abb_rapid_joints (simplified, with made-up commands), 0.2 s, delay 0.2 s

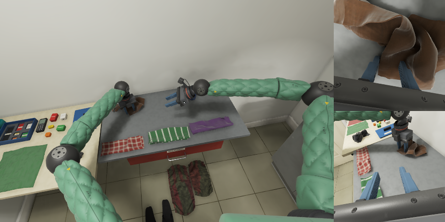R joints 103 44 -101 108 -67 25 -18, 807 1 946, 29 82 -49, 94 -34 0, 45. L joints 96 32 -102 69 -82 82 50, 980 236 773, 1 -1 -100, 24 -97 1, 44. Torso joints 456. Base. Camera 145 148 1645, 64 -13 -75, -28 -96 -7
T_ROB_R: MoveAbsJ [103.0,44.4,-101.0,108.3,-66.9,25.4,-18.0], v10, fine, tool0;
T_ROB_R: g_MoveTo 44.8;
T_ROB_L: MoveAbsJ [95.9,32.3,-102.3,69.4,-82.4,82.3,50.0], v10, fine, tool0;
T_ROB_L: g_MoveTo 43.6;
Set_torso [455.8];
Set_base [0.0,0.0,0.0];

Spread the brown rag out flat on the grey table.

T_ROB_R: MoveAbsJ [102.9,44.4,-101.0,108.2,-66.9,25.5,-18.0], v10, fine, tool0;
T_ROB_L: MoveAbsJ [95.7,32.0,-102.5,69.0,-82.5,82.5,49.8], v10, fine, tool0;
T_ROB_L: g_MoveTo 40.3;
Set_base [0.0,0.1,0.0];
